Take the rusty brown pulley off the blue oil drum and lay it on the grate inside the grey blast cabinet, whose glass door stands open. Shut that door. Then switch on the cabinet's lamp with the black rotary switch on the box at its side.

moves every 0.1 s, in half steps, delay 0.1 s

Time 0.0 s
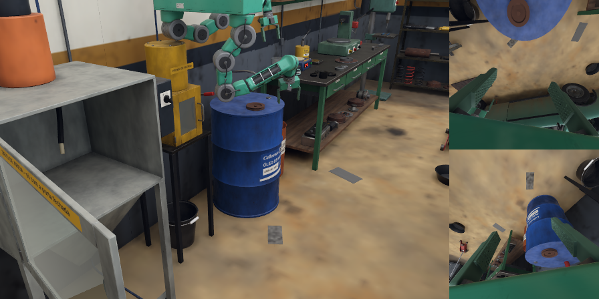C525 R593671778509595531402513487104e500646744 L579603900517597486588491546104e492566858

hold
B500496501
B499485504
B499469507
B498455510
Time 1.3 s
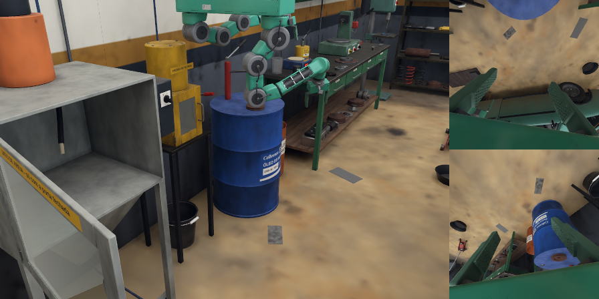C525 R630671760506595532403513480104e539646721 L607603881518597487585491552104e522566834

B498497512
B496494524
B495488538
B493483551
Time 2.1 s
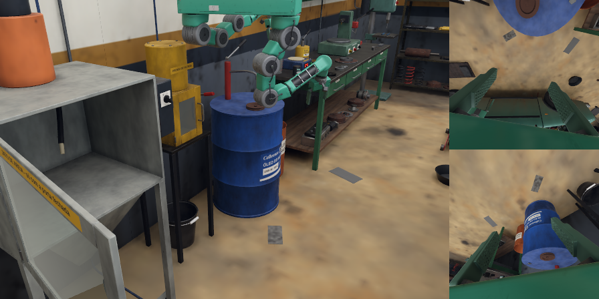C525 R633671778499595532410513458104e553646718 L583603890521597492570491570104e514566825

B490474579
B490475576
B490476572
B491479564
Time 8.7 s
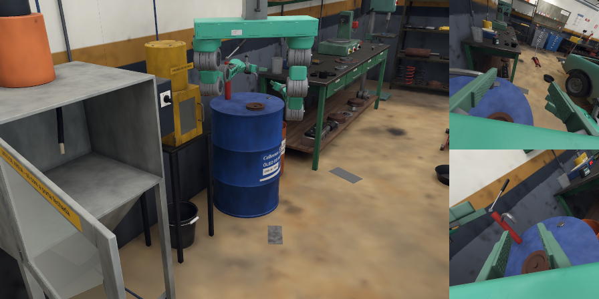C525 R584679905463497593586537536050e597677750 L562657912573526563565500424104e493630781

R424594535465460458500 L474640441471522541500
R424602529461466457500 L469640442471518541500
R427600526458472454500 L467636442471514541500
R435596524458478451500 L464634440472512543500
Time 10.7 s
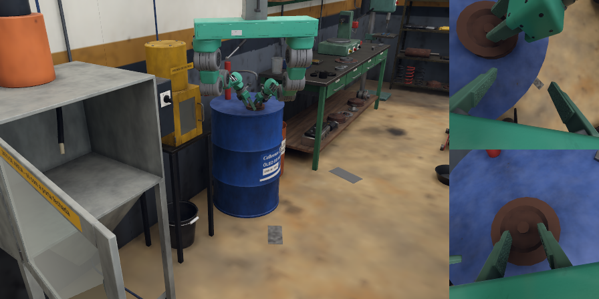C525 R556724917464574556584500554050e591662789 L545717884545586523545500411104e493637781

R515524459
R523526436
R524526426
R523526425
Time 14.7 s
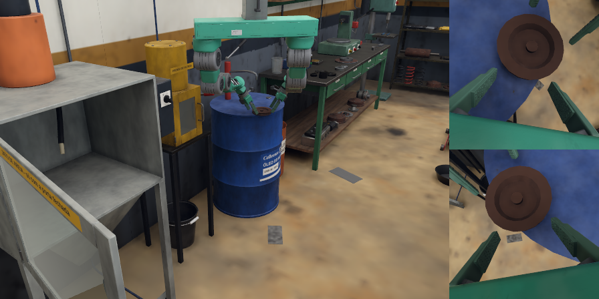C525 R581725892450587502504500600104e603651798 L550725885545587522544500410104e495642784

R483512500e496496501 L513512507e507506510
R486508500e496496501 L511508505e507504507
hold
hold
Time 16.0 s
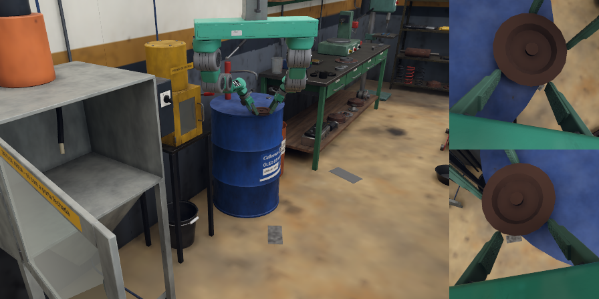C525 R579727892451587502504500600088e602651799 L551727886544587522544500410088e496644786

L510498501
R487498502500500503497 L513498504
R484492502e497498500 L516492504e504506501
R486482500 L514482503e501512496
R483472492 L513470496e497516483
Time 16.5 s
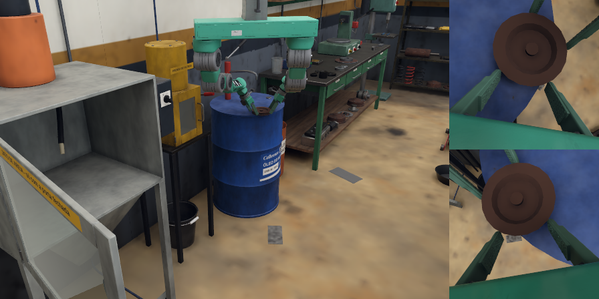C525 R579727892452587502504500600088e602651798 L551727886544587521544500410088e497644787

R478462479 L507458484503502497500
R468466455 L499460460503504497500
R458478426499502504500 L488472432e475556417
R451488402497504506500 L482482410504506496500
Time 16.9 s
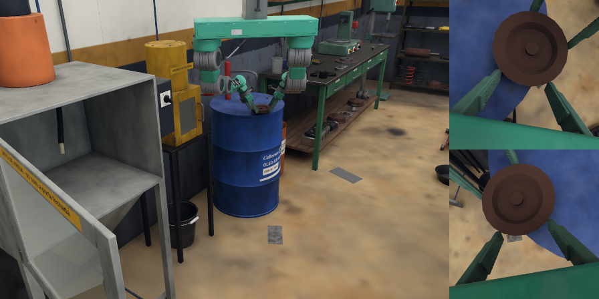C525 R578721888452588503504499600088e601652793 L550722883543588521544500410088e495648781

R448488393 L479484401503506494500
R448486396499504507500 L480482403503506494500
R448484399 L480480406503506494500
R448486396499504507500 L480480403503508494500
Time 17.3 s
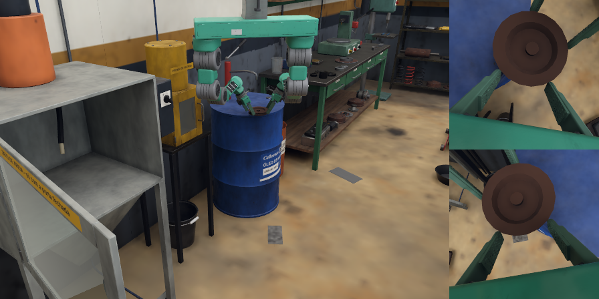C525 R571719869453588504507499600088e597661771 L543720864543588520542500409088e488658761

R446486395499504507500 L480482400
R448486396499504507500 L480482403503508494500
R446486398 L480482403
R446484398499504507500 L482482404503508494500
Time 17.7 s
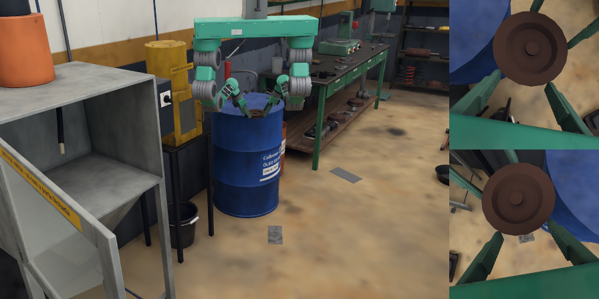C525 R564717848453588506510499599087e596663750 L536718844544588519539500408088e482661741

R446484398499504507500 L482482401
R449484403 L485482407503508494500
R451484410499502507500 L486482414
R458488428500502508500 L492486434501506493500e484498434
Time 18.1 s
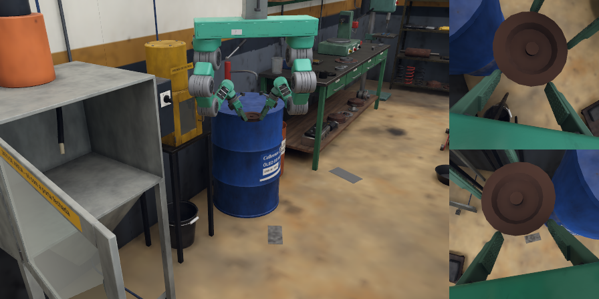C525 R557715828454588507513499599087e597662730 L529716825544588518537500407088e477660722

R467490454500502508500 L501488456501506493500e489504456
R474492478 L511490480
L515490496
hold
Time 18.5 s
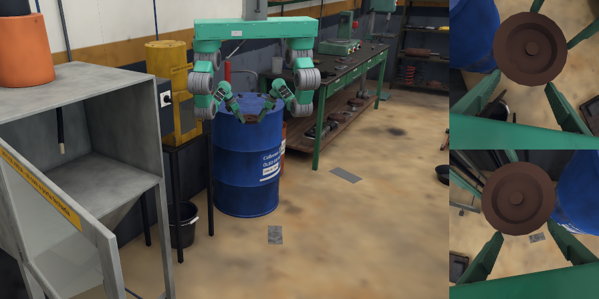C525 R554715817454588507514499599087e600660719 L525715814544588517536500407088e474660712

L517494503
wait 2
B496500502
B489499505
B480498509
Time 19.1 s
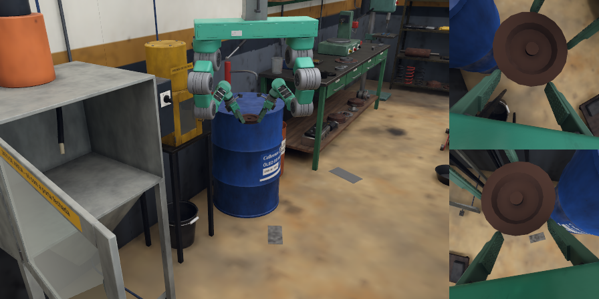C525 R553714817454588507514499599087e600660719 L525714814544588517536500407088e474659711

B472497512
B464496516
B457496519
B450495523
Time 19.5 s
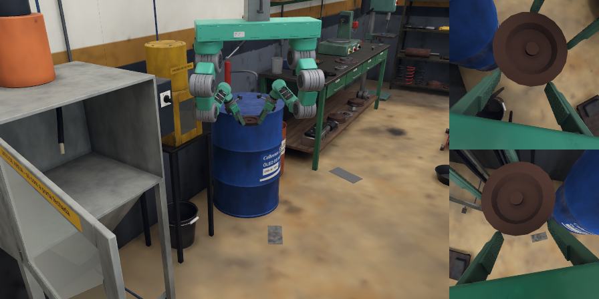C525 R553714806454588506511499599087e603660710 L524714803543588518539500408088e478659698

B444494526
B440493528
B436492529
B432492531
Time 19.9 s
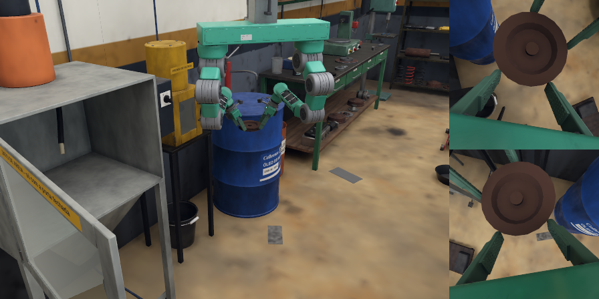C525 R553715788453588503505500600087e610660693 L524715782542588521545500410088e485659672

B429492533
B427492533
B426491533
B428491533
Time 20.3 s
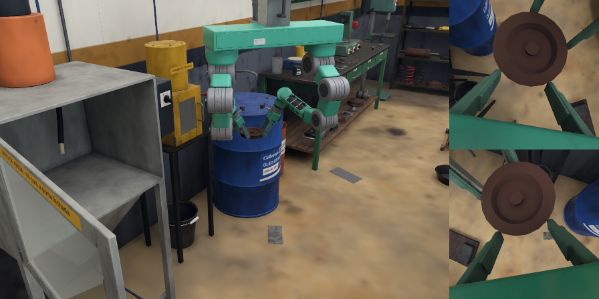C525 R555714757453588498494499600087e621660671 L527714749539588525554500416088e499659638

B430491532
B431492532
B434492530
B438493528
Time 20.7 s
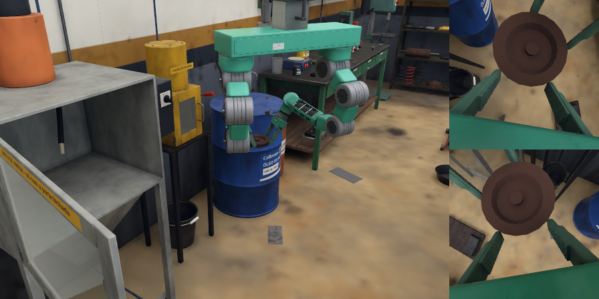C525 R560714729454588493485499599087e634660650 L534714718537588529562500421088e515659605

B443494526
B449495524
B455495521
B462496517
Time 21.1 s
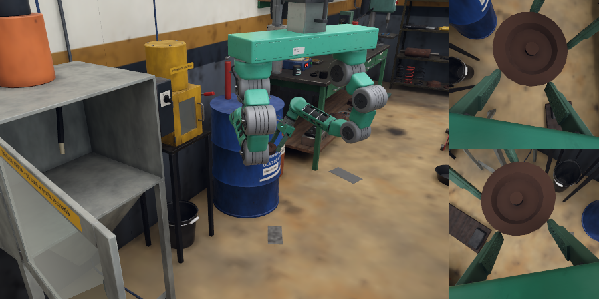C525 R566715707454588490477500597087e646660633 L541715694535588532567500426088e531659580

B469497514
B477498511
B486498507
B494499503
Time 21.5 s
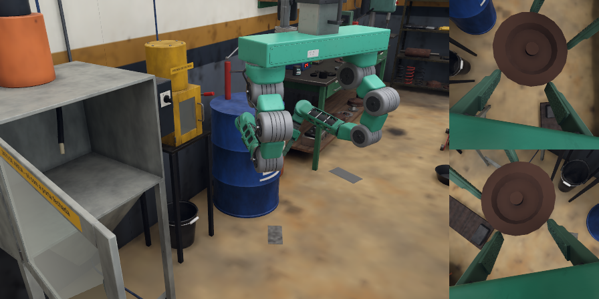C525 R570715694455588488473500596087e653660625 L545715680533588533571500429088e541659566

B499503501
B501509503
B502516506
B502523508
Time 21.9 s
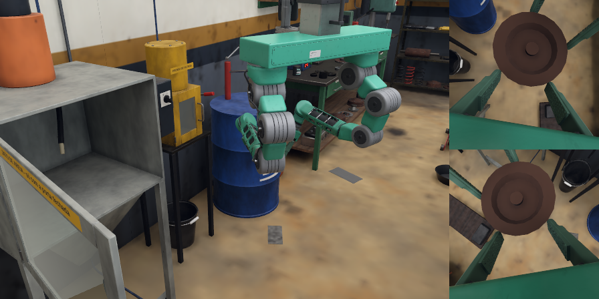C525 R570714693455588487472499596087e652660623 L545714679533588534571500430088e541659564

B503531511
B503537513
B504543516
B504549517
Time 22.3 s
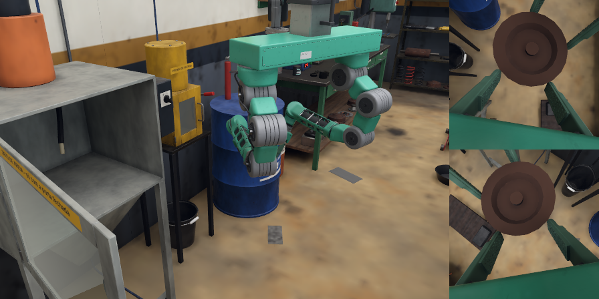C525 R556715687455588486469499595087e641660620 L532715672532588535573500432088e531659558

B505554519
B505559521
B506563523
B506567524
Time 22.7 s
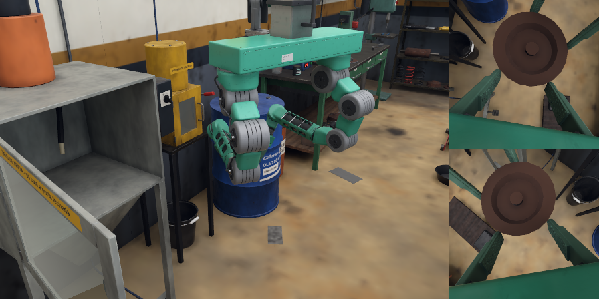C525 R532715675456588484464500593087e621660613 L508715659530588536577500436088e515659545

B506569525
B506571526
B506574527
B506575527
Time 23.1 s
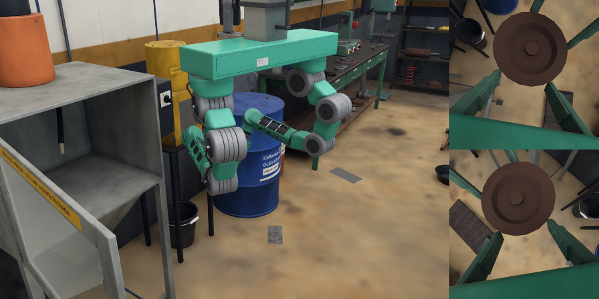C525 R501715658458588480457500590087e594660603 L479715640527588538581500442088e494659527

B506575527
B506574527
B506573527
B506571526
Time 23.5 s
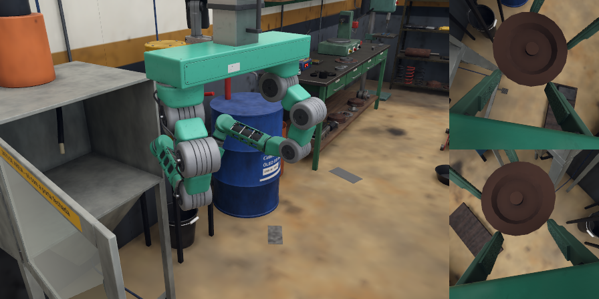C525 R470715637459588477450500587087e567660589 L449715617524588540586500449088e472659505

B506569525
B506566523
B506562522
B505557521
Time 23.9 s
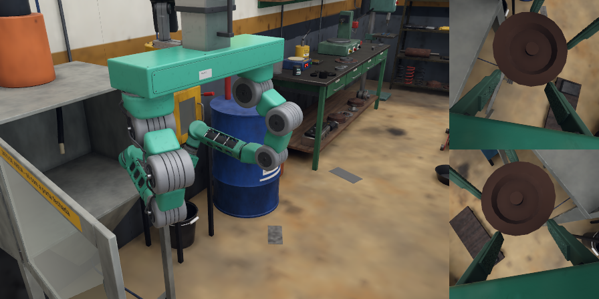C525 R442715615461588474444500583087e542660575 L422714594521588542589500455088e454659484

B504551519
B504546516
B504540514
B504534513
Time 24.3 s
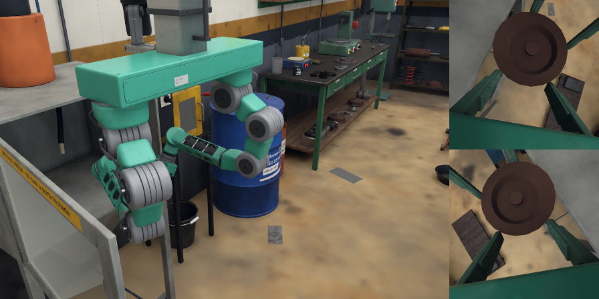C525 R422715597463588472439500579087e524660562 L403715574518588543592500460088e442659467

B503528511
B502521508
B501514505
hold
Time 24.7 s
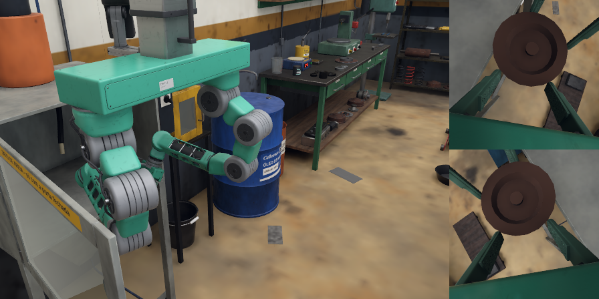C525 R411715586463588471437500577087e514660555 L393714563517588544593500463088e435659457

hold
hold
hold
hold
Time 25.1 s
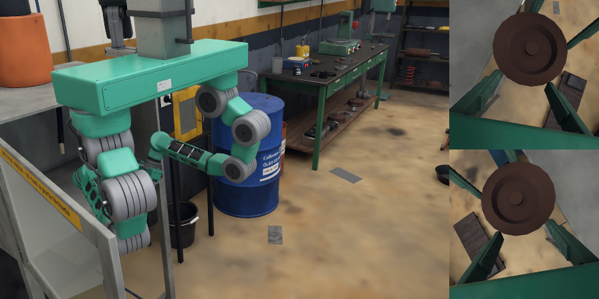C525 R410715585464588471436500577087e513660554 L393715562517588544593500464088e434659456

hold
hold
R472494498 L495494523
R452494506e485504510 L476494533e482522533
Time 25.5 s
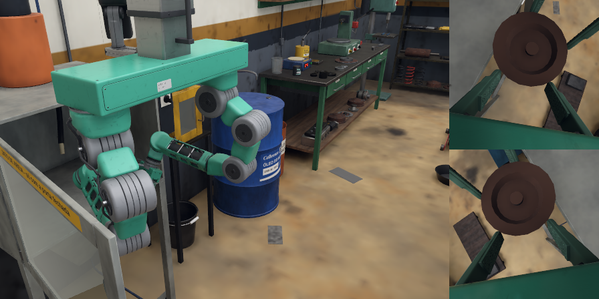C525 R410715585464588471437500577087e513660554 L392715562517588544593500463088e434659456

R425494522 L447494549e467528554
R406494534 L429494559
R393494538 L416494563
R389494540 L412494565
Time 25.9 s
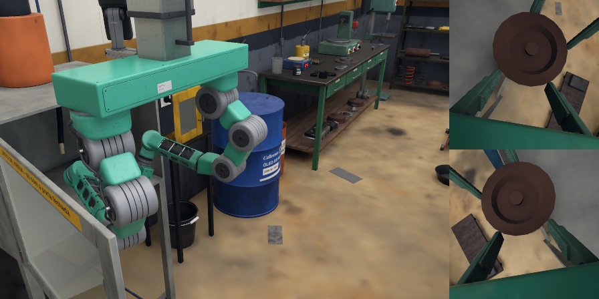C525 R397715592464588470437500577087e504663560 L380715569517588544593500463088e429663465

R389496540 L412496565
R389496543 L412498565
R386496543 L410496566
R386496543 L410496566
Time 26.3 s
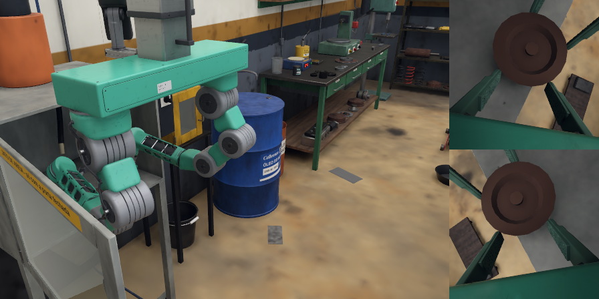C525 R378716601464588470437500577087e485664571 L361716579517588544593500463088e416664480

R386496543 L410496566
R389494543 L410496566
R389494543 L412496565
R392494540 L415496562
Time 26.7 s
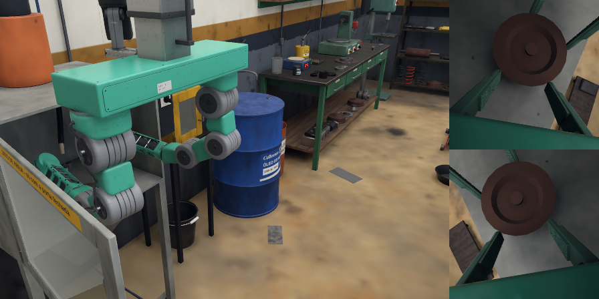C525 R359717611464588470437501577087e467660582 L342717589518588544593500463088e401660494

R407500532 L430502555
R427506524 L448510545
R449518512 L472520534
R463524506 L485526527
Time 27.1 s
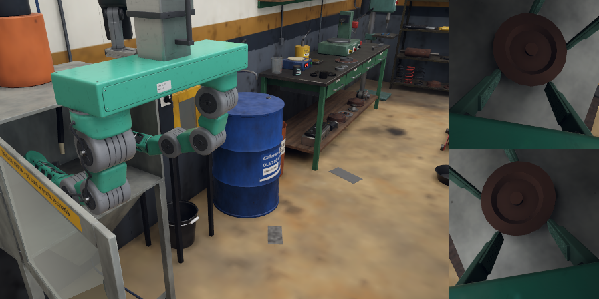C525 R345719619463588469436500577087e451652591 L328718596517588545593500464088e387653504

R476522499 L496524521
R482514496 L503518517
R486508492 L507510513
R487504490497500506517 L509508511504504499516
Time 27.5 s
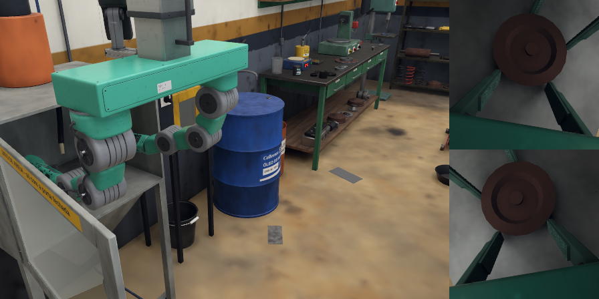C525 R342724621463588469436500577087e446651594 L325723598517588545593500463088e383651508

R487502490
L510502513
hold
R490502490
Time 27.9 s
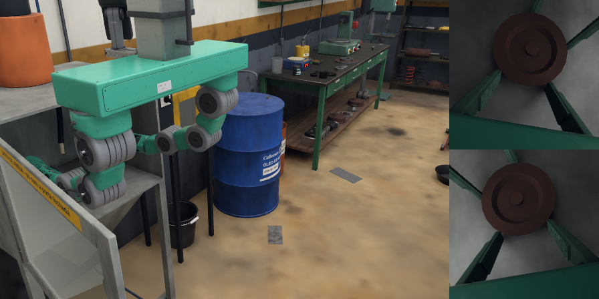C525 R342724621462587469437500577090e446651594 L325724598517588545593500463088e383651508

hold
hold
hold
R501502496 L503500500
R509494506 L496492490
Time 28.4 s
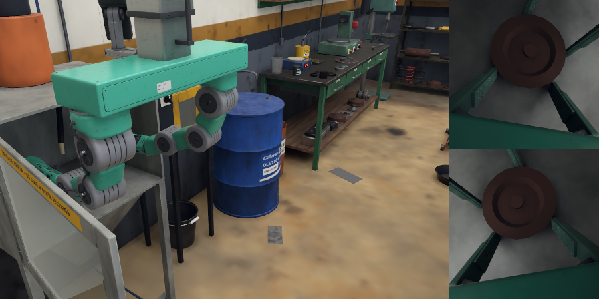C525 R341724620461587469437499578104e446651594 L326724599518587546593501463104e383651508

R517482517e507506507 L488480478501502499500e496496496
R520454525e513502507 L481454473e498492484
R522434521e516500504 L488434475e504494482
R534428502e531510488 L508428469e522508471
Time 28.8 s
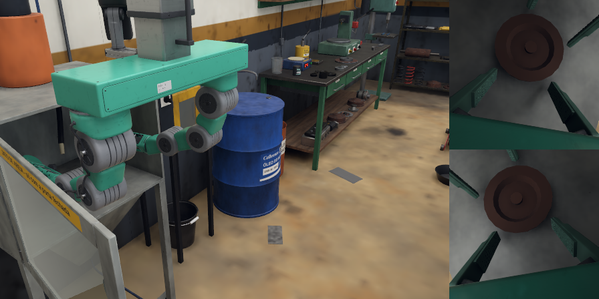C525 R343720623461587468437500577104e448652594 L324720596519587546593500462104e383651506

R553438482 L533440454
R576462457 L563462438
R587480442499498499500 L581480431
R590490437 L587490434
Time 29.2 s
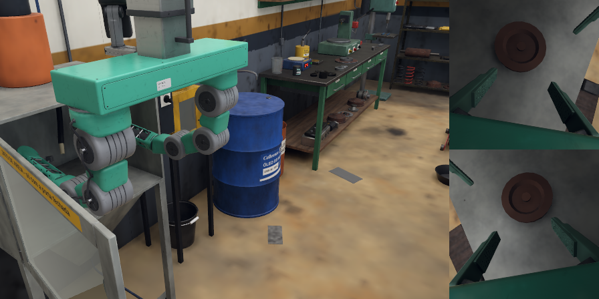C525 R353708621461587469437499577104e458656590 L329708588518587546593501462104e391654499

R584490439 L581492437
R566492452 L564490451
R548494465 L546494464
R525498483 L524498484
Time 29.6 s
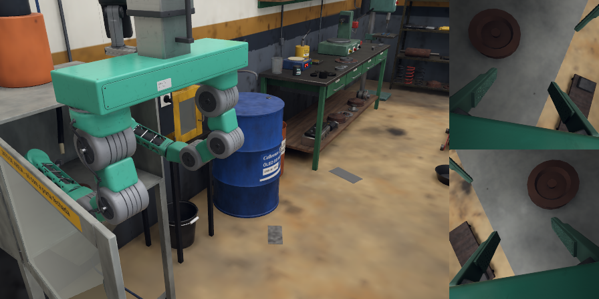C525 R369706609461587468436500577104e473661580 L344706575518587546593501462104e405660487

L510500496
hold
hold
L500500500
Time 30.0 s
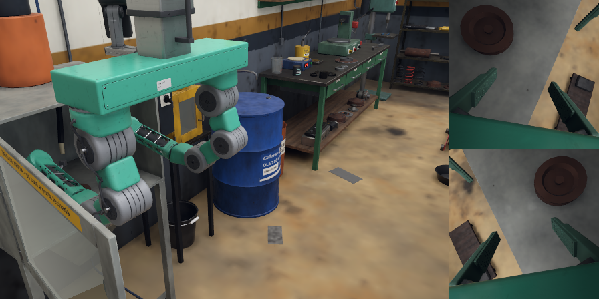C525 R372705607461587468436500577104e476662578 L347705573519587546592500462104e408660484

B499499501
B495496503
R500500500 B488491505
B482487508
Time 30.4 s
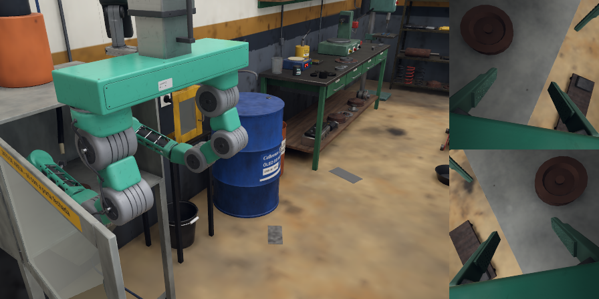C525 R373705607462586468436500576104e477662578 L348705573518587546593500462104e409660484

B476482512
B471478515
B465474517
B460471519
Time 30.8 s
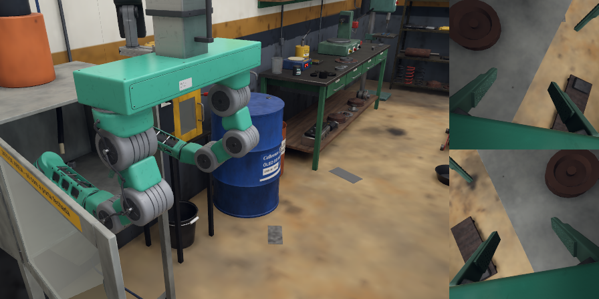C525 R383705604463587466433500574104e487662578 L360705569517587547594500466104e422660483

B456468522
B452464524
B449461526
B447459527
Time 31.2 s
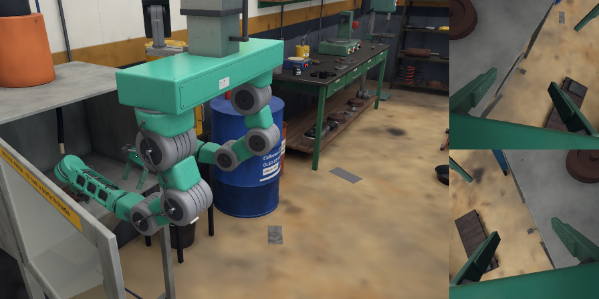C525 R402705599465587464428500570104e505662580 L381705562514587548596500472104e447660481

B445458528
B442456529
B441456529
B441455530
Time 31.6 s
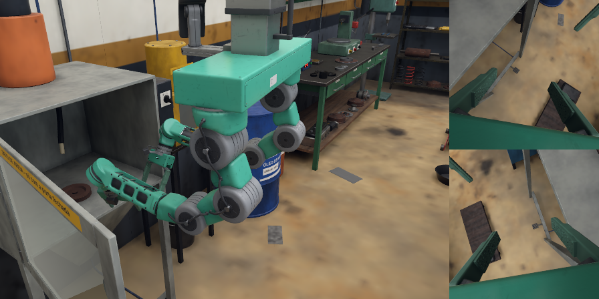C525 R425705595469587461423500563104e529662585 L407705557510587549598500480104e479660481

B441455530
B443456529
B444457528
B446459527
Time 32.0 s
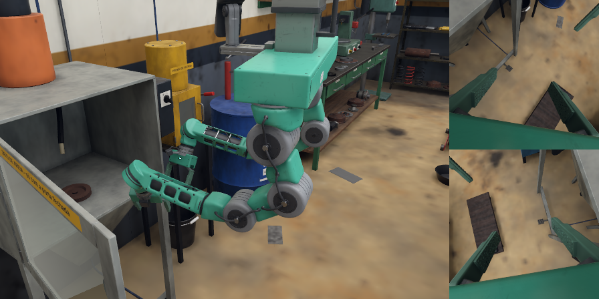C525 R450705593472587459417500556104e555662592 L435705553505587550599500489104e514660484

B448461526
B451463524
B455466522
B460470520
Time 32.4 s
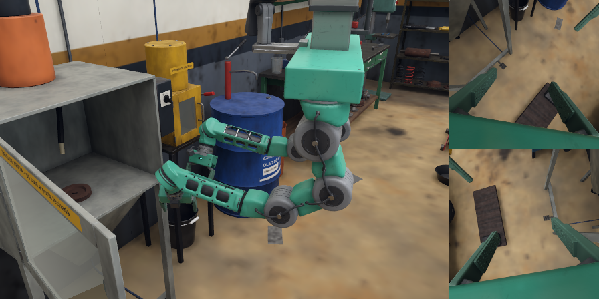C525 R471705593475587457413500550104e576662600 L460705552502587550600500496104e544660489

B465474518
B470478515
B475482512
B481486509
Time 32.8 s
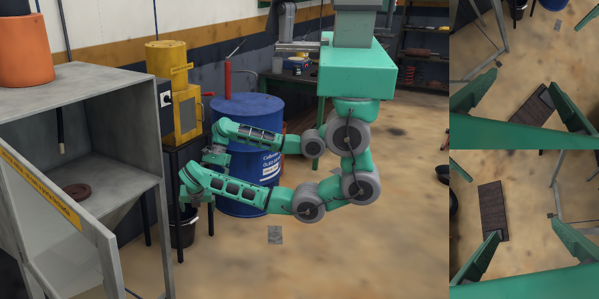C525 R485705593477587455411500546104e591662606 L476705552499587550600500501104e564660494

B487490507
B494495504
hold
hold
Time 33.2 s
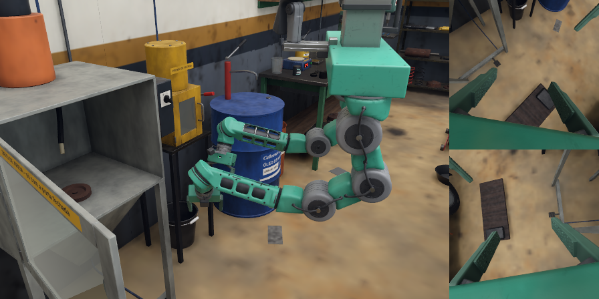C525 R490705594478587455410500544104e597662609 L481706553498587550600500503104e573660496

R499494510499504501500 L493486476500498500500
R500486523496510504500 L488474452500494500500
R498476537493516507500 L479456415501490501500
R496468544492520509500 L476446393500486503500
